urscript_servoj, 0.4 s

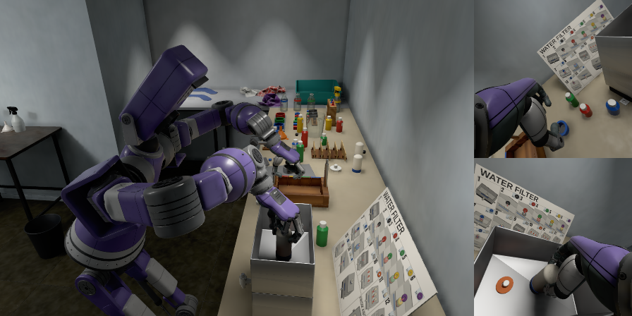R joints 142 39 -107 120 72 -89 107, 494 -128 249, 0 1 -100, 89 -45 -1, 35, tips 14 21 124, 24 70 125, 6 71 125, -10 43 56. L joints 119 64 -84 123 68 -73 52, 496 201 234, 0 1 -100, -99 17 0, 23, tips 17 -20 106, 17 -73 108, 6 -44 74, -10 -40 66. Torso joints 435. Base. Camera 507 -847 818, -16 89 -43, 99 16 -4
servoj([2.4735, 0.6790, -1.8738, 2.0931, 1.2569, -1.5580, 1.8663]) # right
rq_move(163) # right
set_thumb([0.014, 0.021, 0.124]) # right
set_index([0.024, 0.070, 0.125]) # right
set_middle([0.006, 0.071, 0.125]) # right
set_ring([-0.010, 0.043, 0.056]) # right
servoj([2.0834, 1.1257, -1.4735, 2.1450, 1.1855, -1.2733, 0.9003]) # left
rq_move(193) # left
set_thumb([0.017, -0.020, 0.106]) # left
set_index([0.017, -0.073, 0.108]) # left
set_middle([0.006, -0.044, 0.074]) # left
set_ring([-0.010, -0.040, 0.066]) # left
set_torso([0.435])
set_base([0.000, 0.000, 0.0000])

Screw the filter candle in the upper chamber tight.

servoj([2.5455, 0.3435, -2.0449, 1.7129, 1.7068, -1.8111, 2.5900]) # right
rq_move(203) # right
set_thumb([0.018, 0.042, 0.119]) # right
set_index([0.022, 0.059, 0.122]) # right
set_middle([0.006, 0.061, 0.122]) # right
set_ring([-0.010, 0.042, 0.056]) # right
servoj([2.0823, 1.1250, -1.4739, 2.1432, 1.1854, -1.2717, 0.8999]) # left
rq_move(192) # left
set_index([0.017, -0.074, 0.108]) # left
set_middle([0.006, -0.044, 0.073]) # left
